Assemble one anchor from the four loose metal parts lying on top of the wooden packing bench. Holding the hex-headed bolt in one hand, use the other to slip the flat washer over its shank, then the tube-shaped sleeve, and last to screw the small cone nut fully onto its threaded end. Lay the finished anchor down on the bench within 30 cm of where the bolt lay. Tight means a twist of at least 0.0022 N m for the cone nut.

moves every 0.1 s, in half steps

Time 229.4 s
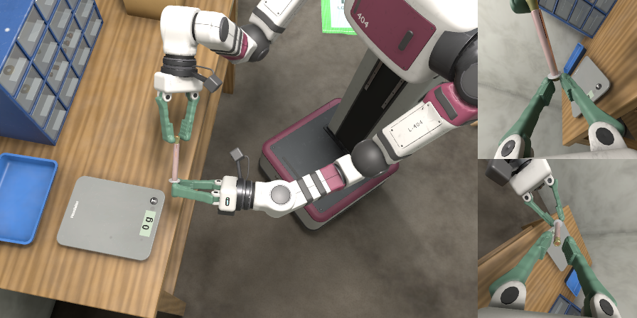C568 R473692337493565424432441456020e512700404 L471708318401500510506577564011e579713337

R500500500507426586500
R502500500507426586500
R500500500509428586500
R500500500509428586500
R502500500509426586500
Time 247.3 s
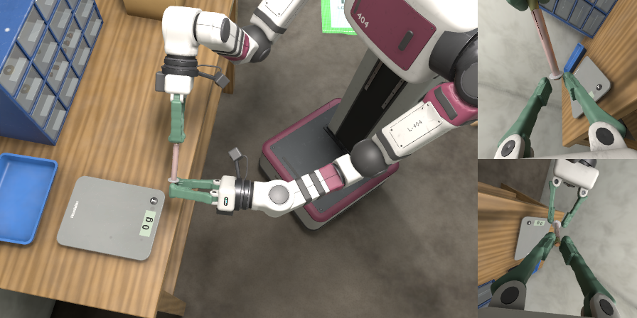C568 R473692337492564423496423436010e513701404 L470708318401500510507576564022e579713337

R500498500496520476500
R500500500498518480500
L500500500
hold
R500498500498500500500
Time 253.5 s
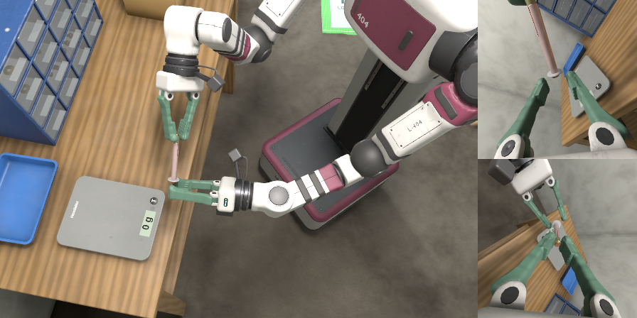C568 R473691338491562422428442462010e514702404 L471709317400501510507576564032e579713337

R504488512 L534510484
R504486518 L554506485
R504484520 L566502489
R502484518 L558502493
R502488514 L542500496
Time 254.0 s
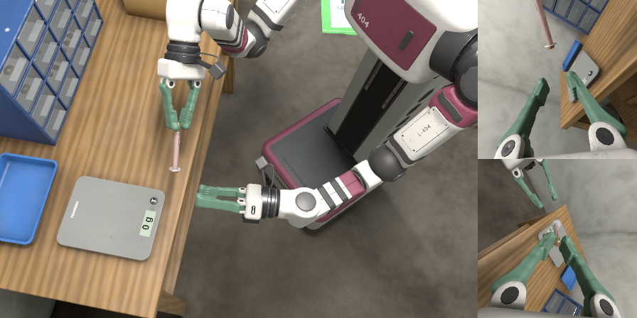C568 R474687342491562422428442462010e511701408 L485711314400501510507576564032e590718337

L520500498
hold
L500500500
hold
hold
R500498500 L500498500
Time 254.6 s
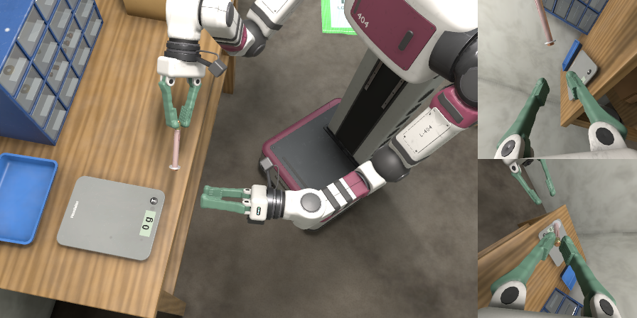C568 R474687343491562422428442462010e510701408 L487711314400501510507576564032e593719337

R500488500e500490500 L500488500e500488500
R500472500e500474500 L500472500e500472500
R502460502e500462500 L500460502e500462500
R502458502e500460500 L502458502e500460500
R500466500e502466500 L502466500e500464502
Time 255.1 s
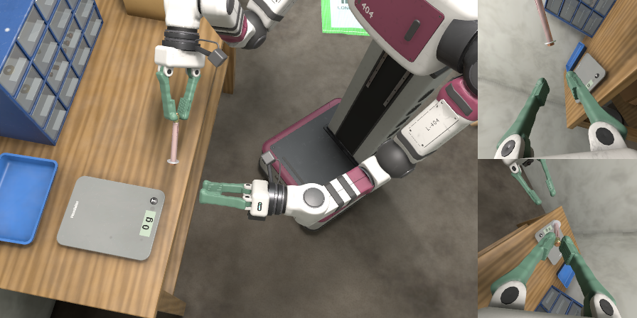C568 R474678343491562422428442462010e510694408 L487702314400500510507576564032e593712337

R500482500e504482500 L500484500e500478502
R500496500
hold
hold
hold
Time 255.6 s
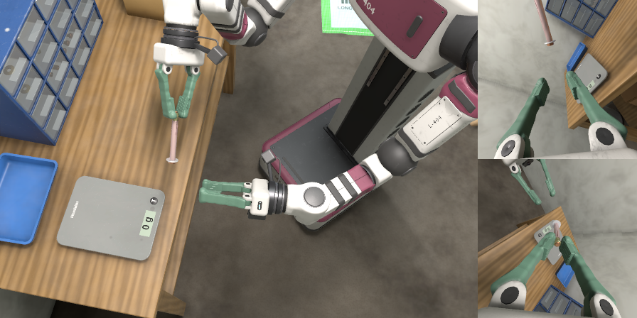C568 R474677343491562422428442462010e510691408 L486701314400501510507576564032e593709337

R498508516502502508500
R494518532504502518500
R493530550508500528500
R491540566514502536500
R487548580524502544500
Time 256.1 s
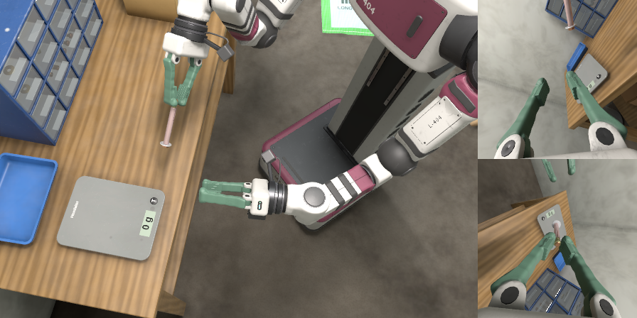C568 R472685356474565428444429457010e517698412 L486701314400500510507576564032e593709337

R485554588532500548500
R485556590538498548500
R485554590542498546500
R485552588546496542500
R487550584550496535500
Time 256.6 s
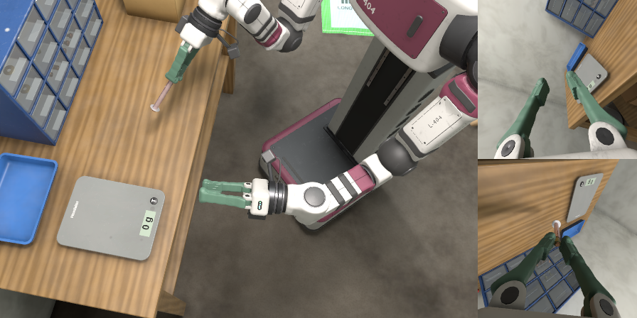C568 R468700380447571453476435428010e533707417 L486701314400500510507576564032e593709337

R487548582554494531500
R487548580556492527500
R489546578558492523500
R491542574556490521500
R491538564552490515500
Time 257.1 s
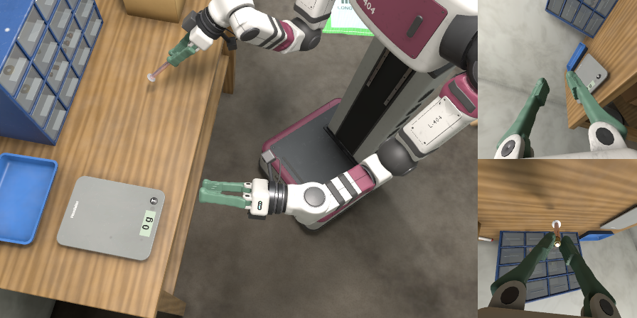C568 R465713402432572486495476403010e546711421 L486701314400501510507576564032e593709337

R493530554544492510500
R494522540534496508500
R496516528524496506500
R498508512512498502500
hold
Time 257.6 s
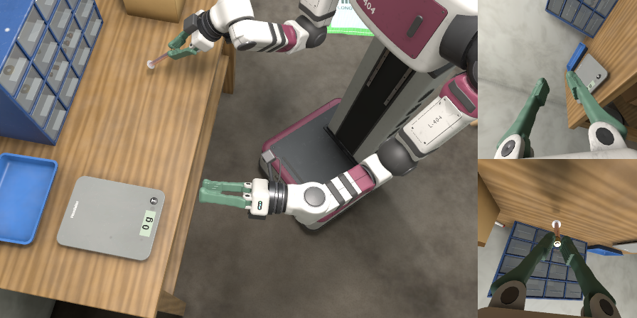C568 R463717410429571501499500400010e550712424 L487701314400501510507576564032e593709337

R500498500500500500500
hold
hold
R502508500
R502520500
R504530498
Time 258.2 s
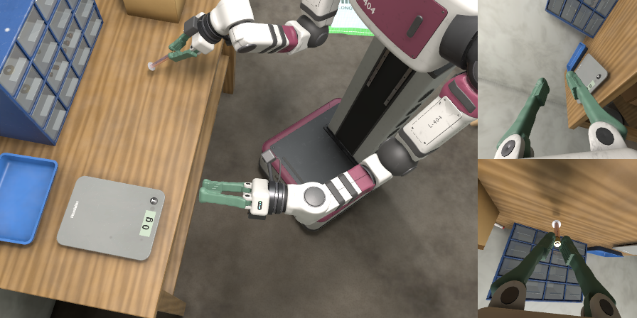C568 R464720410429571501499500400010e551712424 L486701314400501510507576564032e593709337

R506536498500500500506
R510538500500500494500
R516536502500500486500
R520536502500500480500
R522538500500500476500
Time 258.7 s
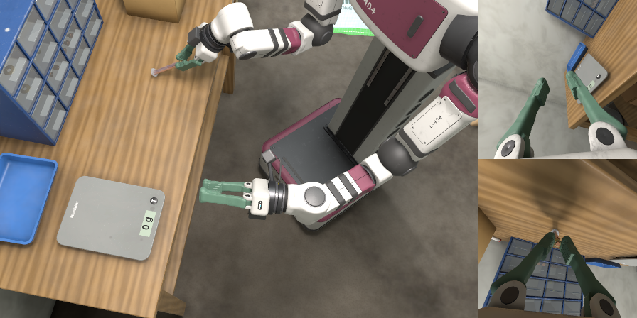C568 R468731410438578501499500400010e554713426 L487701314400500510507576564032e593709337

R518540500500500474500
R514540500500500474500
R510536500500500476500
R508532500500500480500
R504524500500500486500
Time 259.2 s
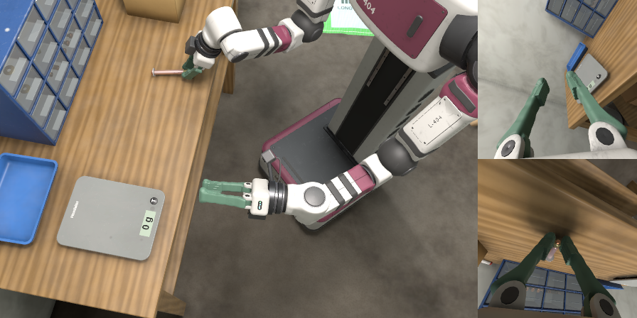C568 R471741410456590501499500400010e549713429 L486701314400501510507576564032e593709337

R502514500500500492516
R502506500
R500502500
hold
hold
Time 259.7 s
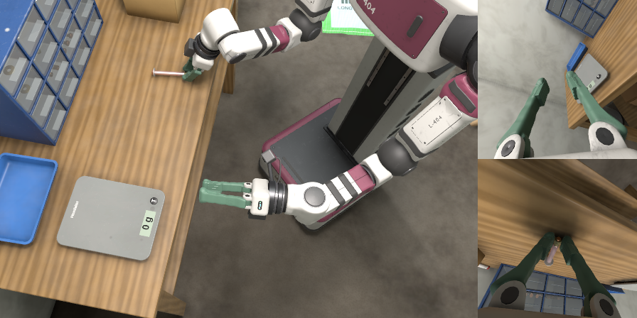C568 R471742410458591501499500400015e547713430 L487701314400500510507576564032e593709337

hold
hold
hold
hold
hold
R500490498
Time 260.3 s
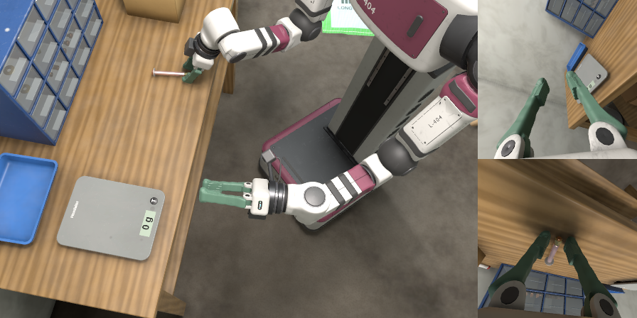C568 R471742410458591501499500400026e547713430 L487701314400500510507576564032e593709337

R500476498
R500458500
R500450500
R500456500
R498470500
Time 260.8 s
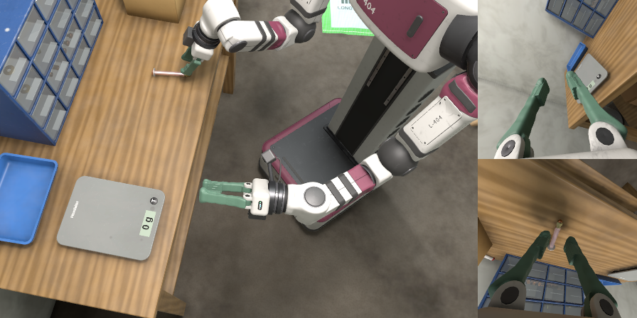C568 R471731409458591501499500400026e543712428 L487701314400500510507576564032e593709337

R498486500 L500500500
R500494500
hold
hold
R500482500500500504500
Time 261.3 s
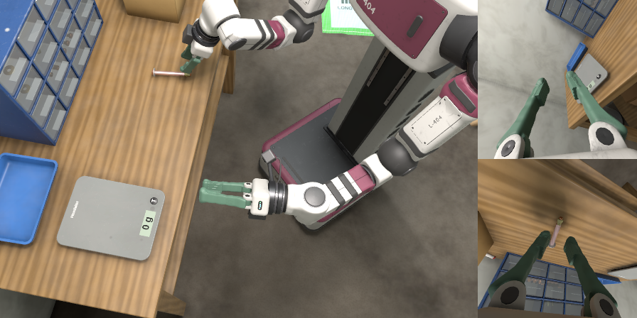C568 R471729410457590501499500400026e542712427 L487701314400500510507576564032e593709337

R498462500500500510500
R498440500500500516500
R498426500500500520500
R498434500500500518500
R498452500500500512500
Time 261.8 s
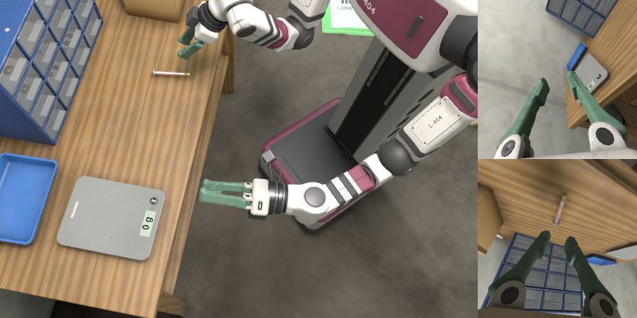C568 R471712409444583500499500400026e542710422 L487701314400500510507576564032e593709337

R498476500500500506500
hold
R500500500
hold
hold
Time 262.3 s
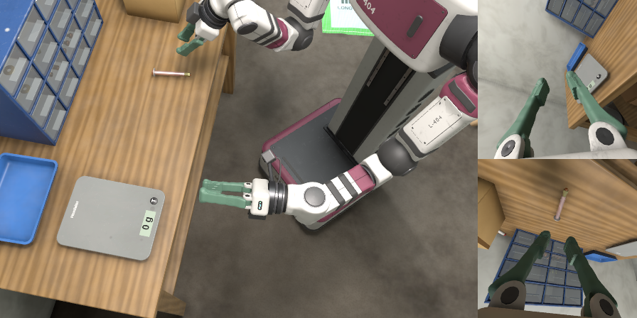C568 R471710410443582500499500400026e541710420 L487701314400500510507576564032e593709337

hold
hold
hold
hold
hold
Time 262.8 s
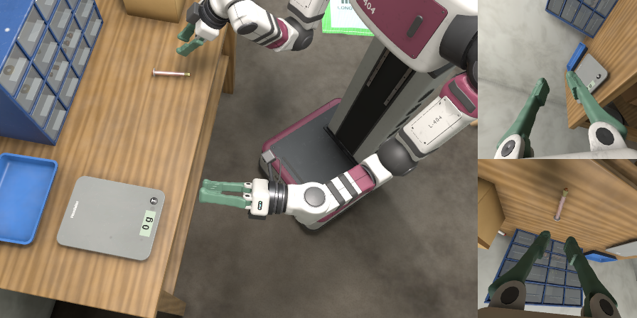C568 R471711409443582500499500400026e541710420 L487701314400500510507576564032e593709337

done
